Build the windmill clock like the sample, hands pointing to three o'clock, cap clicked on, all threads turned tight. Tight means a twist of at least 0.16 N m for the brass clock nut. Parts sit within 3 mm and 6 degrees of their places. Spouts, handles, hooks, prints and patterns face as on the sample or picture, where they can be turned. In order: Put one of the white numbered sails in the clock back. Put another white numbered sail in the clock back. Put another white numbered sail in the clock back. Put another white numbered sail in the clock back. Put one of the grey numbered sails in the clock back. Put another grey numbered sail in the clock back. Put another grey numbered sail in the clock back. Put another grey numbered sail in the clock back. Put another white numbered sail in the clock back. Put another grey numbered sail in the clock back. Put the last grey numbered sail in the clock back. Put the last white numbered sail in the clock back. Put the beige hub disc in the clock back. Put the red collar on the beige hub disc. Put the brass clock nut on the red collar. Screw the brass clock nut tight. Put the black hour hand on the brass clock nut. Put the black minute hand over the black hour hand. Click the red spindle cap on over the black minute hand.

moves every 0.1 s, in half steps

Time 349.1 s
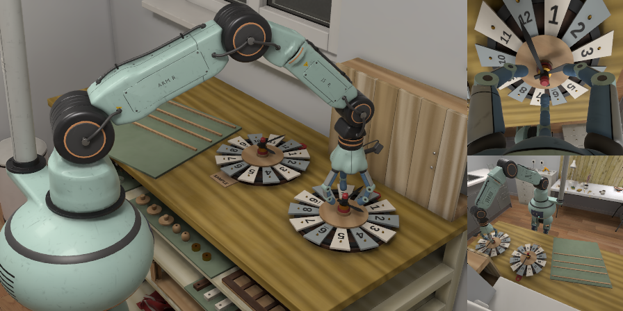C531 R569724571501600500496500400063t500461643i535520644m465520644e502609552

hold
hold
hold
Rt500498500
R500498500
R500484500t500499500
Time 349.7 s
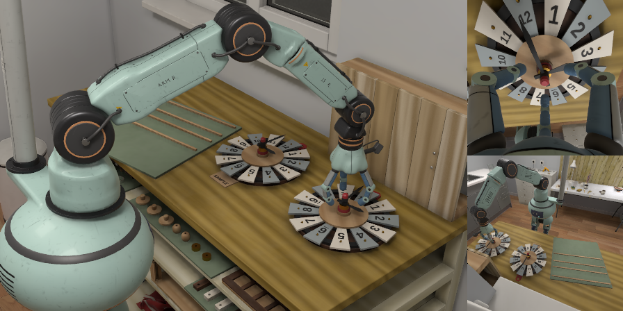C531 R569724571501600500496500400069t500457645i537521645m463521645e502609552

R496470504
R477458517500494500500
R459452536502488498500
R438470554502482496500
R425492565504478496500
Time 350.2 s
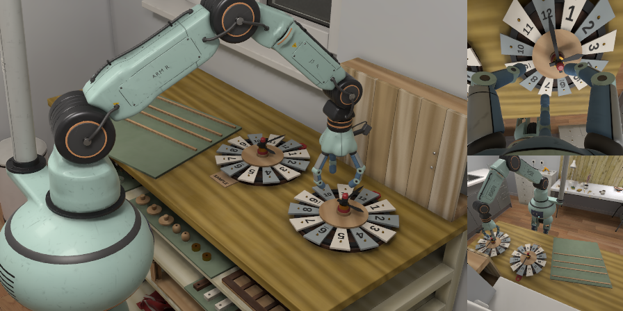C531 R561715579503600501504501400069t500457645i537521645m463521645e495598554

R419504571504476498500
R419506571504474496500
R419506569504476496500
R417506571504476496500
R419506571502476496500
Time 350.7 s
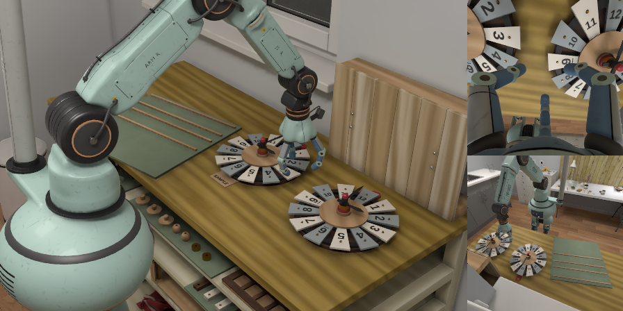C531 R538716598506600506527504404069t500457645i537521645m463521645e484590564

R421508569502476496500
R419506571504476496500
R419506569504476496500
R419506571504476494500
R419508571502476494500
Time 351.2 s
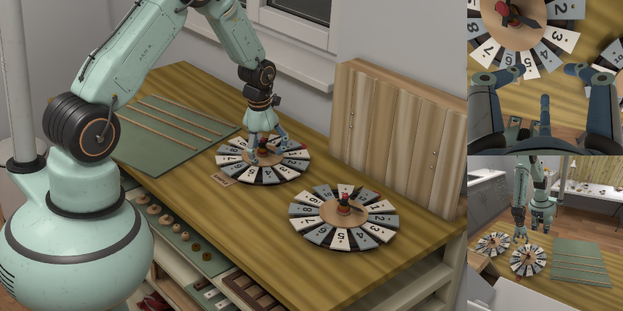C531 R517718618510599510549504413069t500457645i537521645m463521645e473588574

R419506569502476494500
R419506569502476494500
R419506569502476494500
R419508569502476494500
R419508571502476494500
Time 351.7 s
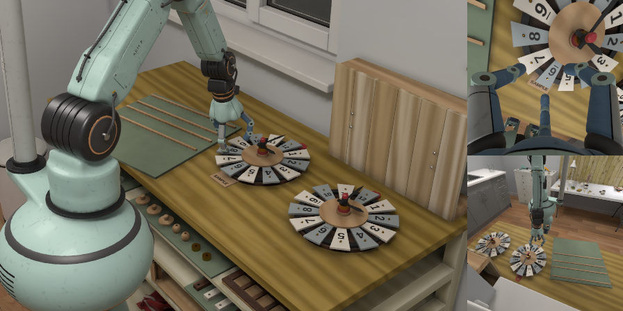C531 R495720637513598514568501426069t500457645i537521645m463521645e461588584

R419506571502476494500
R419506569502476494500
R419506569502476494500
R419508569502476492500
R419508569502478492500
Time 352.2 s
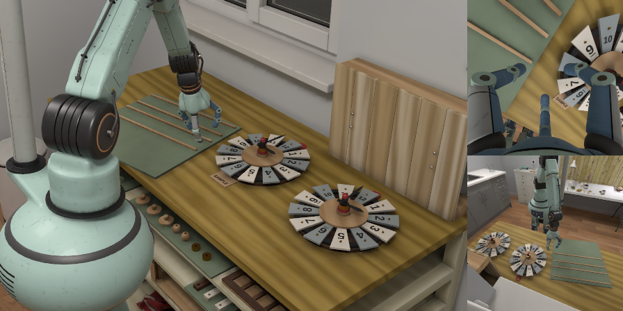C531 R475721655516597518581497442069t500457645i537521645m463521645e448592594

R419506569502478492500
R419506569500476492500
R419506571500476492500
R419506571502476492500
R419508569500476492500
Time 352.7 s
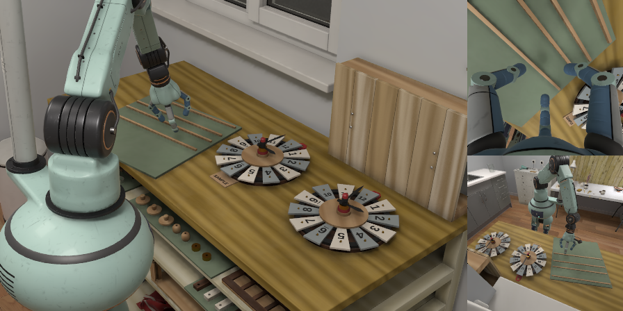C531 R451723676520595522592490463069t500457645i537521645m463521645e434600603

R419510569500476492500
R425520563500478492500
R436532554500482492500
R461538534502490496500
R485534513502496498500
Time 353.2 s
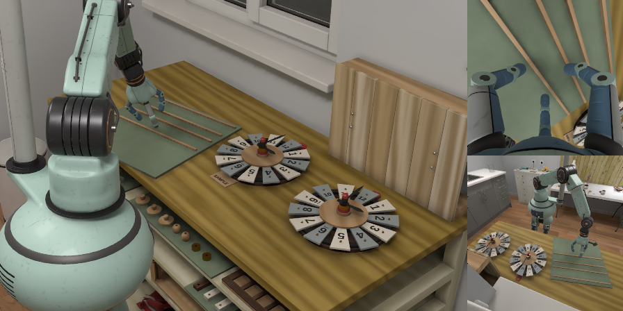C531 R433730691522594525596483479070t500457645i537521645m463521645e423613611

R498520502
hold
hold
hold
R500502500
R500506498
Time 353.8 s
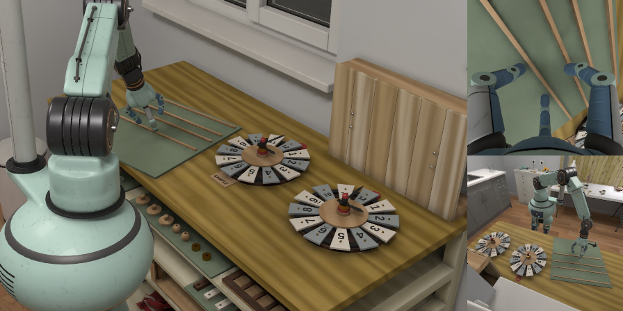C531 R433732692522594526596483480070t500457645i537521645m463521645e423615612

R498516498
R498522500
R500520500
R502516502
R506508506
